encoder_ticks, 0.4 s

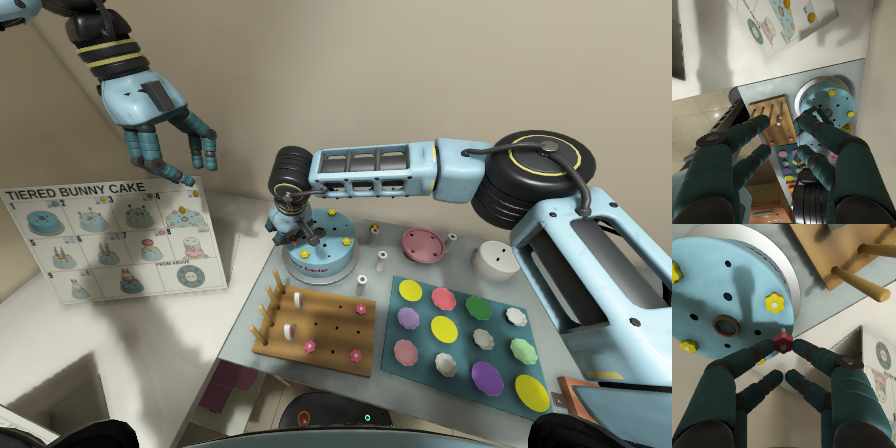R joints 99 4 -101 87 -94 67 136, 480 110 156, 26 21 -94, -62 79 0, 16, tips 19 -16 131, 19 16 131, -19 9 129, -19 -9 128. L joints 145 47 -126 92 -45 96 10, 444 233 362, -8 -16 -98, 89 -46 0, 29, tips 19 23 131, 19 -22 131, -19 -22 131, -19 23 131. Torso joints 682. Base. Camera 132 1 579, 66 -1 -75, -1 -100 0
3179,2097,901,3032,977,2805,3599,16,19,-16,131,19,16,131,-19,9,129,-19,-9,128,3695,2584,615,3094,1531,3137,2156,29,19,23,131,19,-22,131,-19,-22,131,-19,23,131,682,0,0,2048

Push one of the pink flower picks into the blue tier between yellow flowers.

3142,2028,888,2898,963,2785,3582,0,19,-10,128,19,5,127,-19,5,127,-19,-5,127,3696,2583,615,3095,1532,3137,2157,29,19,23,131,19,-23,132,-19,-23,132,-19,23,131,682,0,0,2048
